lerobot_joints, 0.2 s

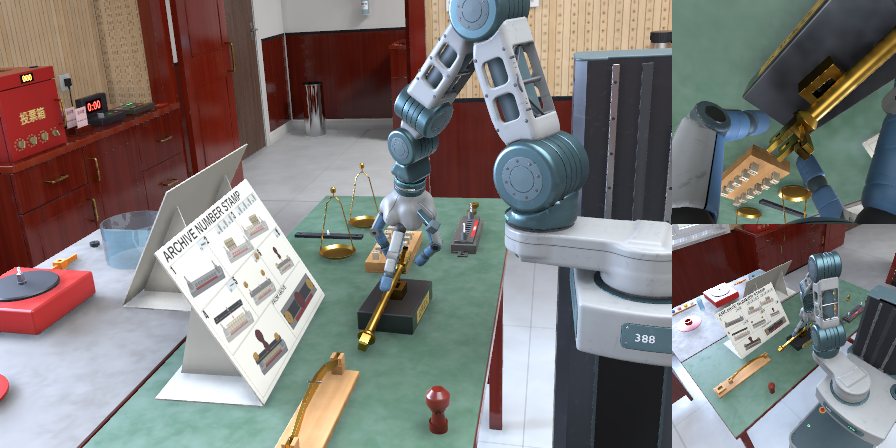R joints 104 16 13 138 10 14 -25, -191 -421 867, -27 -14 -95, -11 -98 17, 44, tips 0 -32 158, 125 0 138, 0 31 157, -124 0 138. Torso joints 590. Base. Camera 1159 -172 1413, -91 -26 -33, -25 96 -7
{"j1.pos": 103.8, "j2.pos": 15.8, "j3.pos": 13.2, "j4.pos": 137.9, "j5.pos": 9.7, "j6.pos": 13.9, "j7.pos": -25.4, "grip.pos": 27, "thumb_x.pos": 0.0, "thumb_y.pos": -31.6, "thumb_z.pos": 157.6, "index_x.pos": 124.5, "index_y.pos": 0.0, "index_z.pos": 137.6, "middle_x.pos": 0.0, "middle_y.pos": 31.2, "middle_z.pos": 157.2, "ring_x.pos": -124.5, "ring_y.pos": 0.0, "ring_z.pos": 137.6, "t1.pos": 590.2, "forward.pos": 0.0, "left.pos": 0.0, "turn_left.pos": 0.0}

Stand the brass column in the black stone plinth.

{"j1.pos": 104.0, "j2.pos": 15.9, "j3.pos": 14.6, "j4.pos": 137.6, "j5.pos": 9.5, "j6.pos": 12.5, "j7.pos": -25.3, "grip.pos": 27, "thumb_x.pos": 0.0, "thumb_y.pos": -31.8, "thumb_z.pos": 157.7, "index_x.pos": 123.9, "index_y.pos": 0.0, "index_z.pos": 137.5, "middle_x.pos": 0.0, "middle_y.pos": 31.3, "middle_z.pos": 158.0, "ring_x.pos": -124.3, "ring_y.pos": 0.0, "ring_z.pos": 138.1, "t1.pos": 590.2, "forward.pos": 0.0, "left.pos": 0.0, "turn_left.pos": 0.0}
